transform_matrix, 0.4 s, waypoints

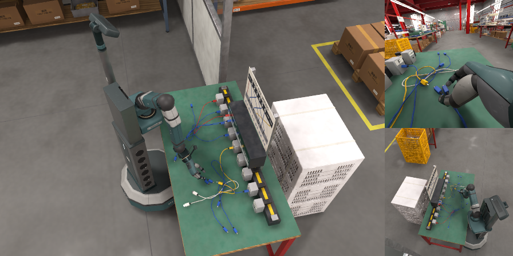R 144 -546 51, 57 -46 -68, -63 -77 0, 16, tips 15 25 125, 15 69 125, 6 44 74. Base. Camera -460 -1354 1874, 33 51 -80, 82 -57 -2
matrix: 0.526 -0.633 0.567 0.144 -0.432 -0.774 -0.464 -0.546 0.733 -0.001 -0.681 0.051; gripper: 0.016; thumb: 0.015 0.025 0.125; index: 0.015 0.069 0.125; middle: 0.006 0.044 0.074
base: 0.000 0.000 0.000

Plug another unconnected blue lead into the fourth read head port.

matrix: 0.487 -0.641 0.593 0.160 -0.404 -0.768 -0.497 -0.585 0.774 0.002 -0.633 0.029; thumb: 0.015 0.025 0.124; middle: 0.006 0.043 0.073
